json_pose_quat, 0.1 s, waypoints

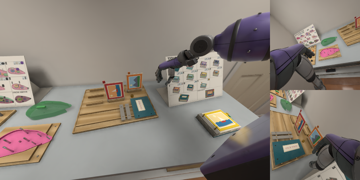R 469 -377 173, 3 0 -100, 93 37 3, 27, tips 15 26 124, 21 67 126, 4 68 125, -13 68 121. L 290 380 362, 0 1 -100, -100 0 0, 96, tips 15 12 123, 21 -106 124, 4 -106 125, -13 -107 122. Base. Head -29 39. Camera 177 -42 451, 68 -38 -63, -49 -87 0
{"right": {"position": [0.469, -0.377, 0.173], "rotation": [0.013, 0.561, 0.828, 0.008], "gripper": 0.027, "thumb": [0.015, 0.026, 0.124], "index": [0.021, 0.067, 0.126], "middle": [0.004, 0.068, 0.125], "ring": [-0.013, 0.068, 0.121]}, "left": {"position": [0.290, 0.380, 0.362], "rotation": [0.003, -0.707, 0.707, 0.002], "gripper": 0.096, "thumb": [0.015, 0.012, 0.123], "index": [0.021, -0.106, 0.124], "middle": [0.004, -0.106, 0.125], "ring": [-0.013, -0.107, 0.122]}, "base": [0.000, 0.000, 0.000], "head": [-0.511, 0.676]}

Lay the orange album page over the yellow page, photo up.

{"right": {"position": [0.553, -0.343, 0.205], "rotation": [0.014, 0.684, 0.729, 0.011], "gripper": 0.028, "ring": [-0.013, 0.067, 0.121]}, "left": {"position": [0.290, 0.379, 0.362], "rotation": [0.001, -0.707, 0.707, 0.001]}, "head": [-0.519, 0.674]}
